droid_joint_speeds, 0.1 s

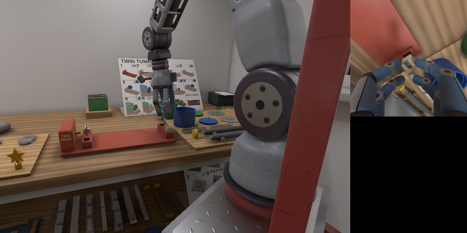R joints 16 19 121 -7 47 52, 694 -138 91, -13 -6 -99, 46 -89 -1, 25, tips 18 -21 147, 18 21 147, -18 15 145, -18 -16 145. Torso joints 382. Base. Camera 205 420 290, 60 -75 -28, -78 -63 3

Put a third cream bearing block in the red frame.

[0.02, 0.03, 0.06, -0.01, -0.08, 0.00, 0.92, 0.000, 0.000, 0.000, 0.000, 0.000, 0.000, 0.000, 0.000, 0.000, 0.000, 0.000, 0.000, 0.000, 0.000, 0.000, 0.00]
